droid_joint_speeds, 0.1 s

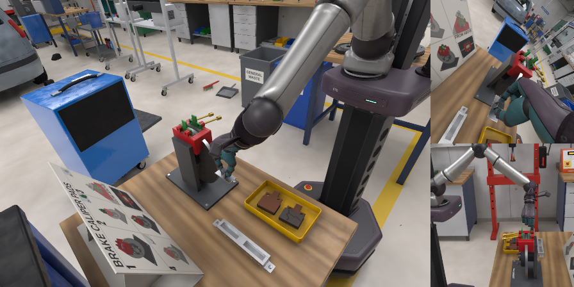R joints -14 54 -10 74 -34 59 113, 641 -35 991, 1 0 -100, 7 -100 0, 4, tips 15 32 124, 16 59 125, 7 44 64, -10 41 57, -22 41 52. Torso joints 791. Base. Camera 905 360 1450, -42 -68 -61, -81 58 -10

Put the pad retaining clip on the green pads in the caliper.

[0.10, -0.49, -0.04, 0.05, 0.04, 0.23, -0.45, 1.00, 0.000, 0.000, 0.000, 0.000, 0.000, 0.000, 0.000, 0.000, 0.000, 0.000, 0.000, 0.000, 0.000, 0.000, 0.000, 0.000, 0.000, 0.000, 0.00]
